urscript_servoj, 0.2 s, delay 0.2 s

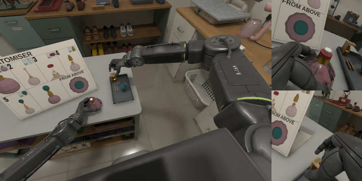R joints 87 36 -106 93 74 -23 53, 577 -16 120, -10 48 -87, 92 37 10, 26, tips 13 13 104, 13 66 106, 6 36 62, -8 33 55, -18 33 50. L joints 8 53 -48 119 -17 -27 135, 459 115 35, 33 -82 -47, -93 -38 0, 69, tips 13 3 104, 18 -76 106, 4 -81 105, -10 -79 102, -23 -76 91. Torso joints 729. Base. Camera 123 -20 569, 55 -16 -82, -28 -96 0
servoj([1.5185, 0.6228, -1.8434, 1.6165, 1.2999, -0.3962, 0.9267]) # right
rq_move(174) # right
set_thumb([0.013, 0.013, 0.104]) # right
set_index([0.013, 0.066, 0.106]) # right
set_middle([0.006, 0.036, 0.062]) # right
set_ring([-0.008, 0.033, 0.055]) # right
set_little([-0.018, 0.033, 0.050]) # right
servoj([0.1324, 0.9167, -0.8323, 2.0797, -0.3012, -0.4793, 2.3606]) # left
rq_move(38) # left
set_thumb([0.013, 0.003, 0.104]) # left
set_index([0.018, -0.076, 0.106]) # left
set_middle([0.004, -0.081, 0.105]) # left
set_ring([-0.010, -0.079, 0.102]) # left
set_little([-0.023, -0.076, 0.091]) # left
set_torso([0.729])
set_base([0.000, 0.000, 0.0000])

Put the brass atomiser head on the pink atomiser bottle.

servoj([1.4200, 0.6512, -1.8378, 1.4497, 1.4133, -0.2502, 1.0099]) # right
rq_move(172) # right
set_thumb([0.013, 0.013, 0.105]) # right
set_little([-0.018, 0.033, 0.049]) # right
servoj([0.1342, 0.9182, -0.8337, 2.0821, -0.2981, -0.4814, 2.3595]) # left
rq_move(85) # left
set_thumb([0.011, -0.008, 0.105]) # left
set_index([0.017, -0.070, 0.105]) # left
set_middle([0.004, -0.077, 0.105]) # left
set_ring([-0.010, -0.077, 0.102]) # left
set_torso([0.728])
set_base([0.000, 0.000, -0.0002])
